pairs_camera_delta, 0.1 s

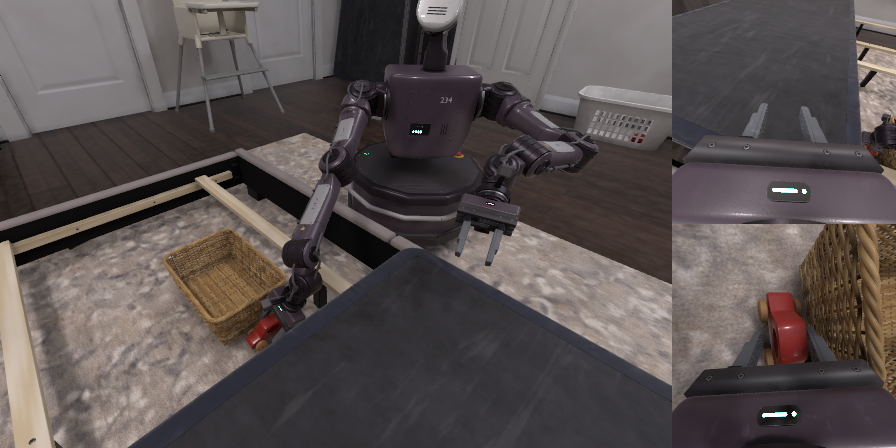R -186 292 938, -53 69 50, -58 -72 38, 62. L 268 58 646, -43 81 -39, -88 -28 38, 45. Camera 829, 1 -81 -58

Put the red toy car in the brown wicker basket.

R: position x=+0 y=+0 z=+1 grip=-40 | L: position x=+0 y=+0 z=+0
